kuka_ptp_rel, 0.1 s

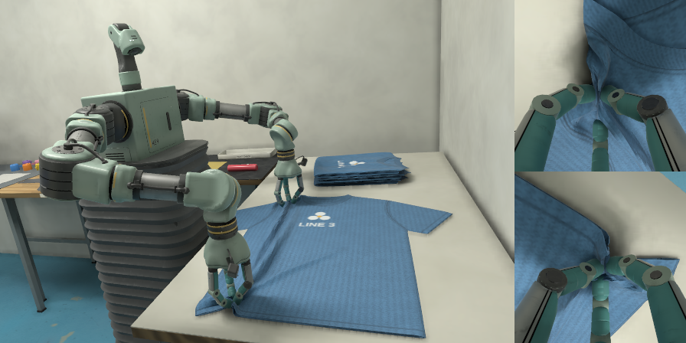R joints 79 60 -95 86 -121 89 -2, 502 -421 17, 0 0 -100, -100 -4 0, 6, tips 0 -5 147, 10 8 147, -13 8 145. L joints 74 34 -89 103 -137 102 40, 477 149 17, 1 0 -100, 100 4 1, 23, tips 0 8 147, 10 -7 148, -33 -19 146. Torso joints 326. Base. Camera 823 -1019 471, -35 90 -27, 94 33 -12

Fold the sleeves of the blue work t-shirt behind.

R: PTP_REL {A1 0.01, A2 0.03, A3 0.00, A4 0.07, A5 -0.02, A6 0.00, A7 0.04}
R: GRIP(22.4)
L: PTP_REL {A1 0.00, A2 0.02, A3 0.00, A4 0.05, A5 -0.01, A6 0.01, A7 0.03}
L: GRIP(11.5)
L: SET_thumb({thumb_x 0.0, thumb_y -6.0, thumb_z -6.1})
L: SET_index({index_x -8.3, index_y 3.8, index_z -9.2})
L: SET_middle({middle_x 9.3, middle_y 4.8, middle_z -6.2})
